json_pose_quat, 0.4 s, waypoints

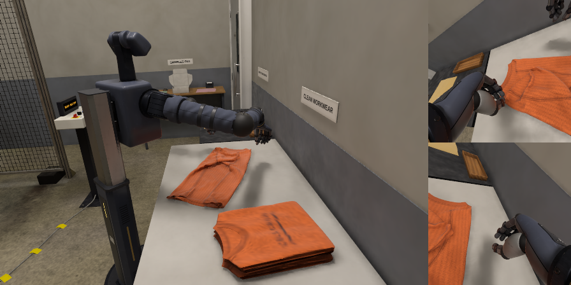R 601 -305 966, -2 14 -99, 100 10 0, 12, tips 15 33 124, 21 60 125, 4 61 125, -12 61 121, -27 63 109. L 543 18 965, -3 -12 -99, -96 29 0, 0, tips 16 -42 121, 21 -56 123, 4 -57 124, -12 -61 122, -28 -63 109. Base. Camera -505 -1146 1499, 63 69 -36, 72 -69 -5
{"right": {"position": [0.601, -0.305, 0.966], "rotation": [0.055, -0.670, -0.739, -0.046], "gripper": 0.012, "thumb": [0.015, 0.033, 0.124], "index": [0.021, 0.060, 0.125], "middle": [0.004, 0.061, 0.125], "ring": [-0.012, 0.061, 0.121], "little": [-0.027, 0.063, 0.109]}, "left": {"position": [0.543, 0.018, 0.965], "rotation": [0.048, 0.594, -0.802, 0.037], "gripper": 0.000, "thumb": [0.016, -0.042, 0.121], "index": [0.021, -0.056, 0.123], "middle": [0.004, -0.057, 0.124], "ring": [-0.012, -0.061, 0.122], "little": [-0.028, -0.063, 0.109]}, "base": [0.000, 0.000, 0.000]}

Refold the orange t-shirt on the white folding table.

{"right": {"position": [0.671, -0.180, 0.916], "rotation": [0.052, -0.686, -0.724, -0.050], "thumb": [0.015, 0.033, 0.125], "index": [0.021, 0.061, 0.125], "middle": [0.004, 0.060, 0.125]}, "left": {"position": [0.586, 0.020, 0.913], "rotation": [0.047, 0.699, -0.712, 0.050], "gripper": 0.012, "thumb": [0.015, -0.033, 0.124], "index": [0.021, -0.061, 0.125], "middle": [0.004, -0.060, 0.125], "little": [-0.028, -0.064, 0.109]}}
